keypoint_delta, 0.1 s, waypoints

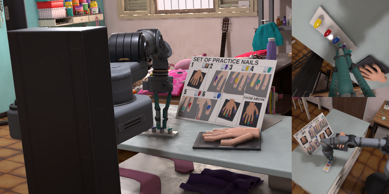R 23 533 1774, -6 99 -14, 46 15 87, 15. Base. Camera 577, -1 23 97, 100 7 0

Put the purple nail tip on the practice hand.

R500491500502500504498499496 B499500500
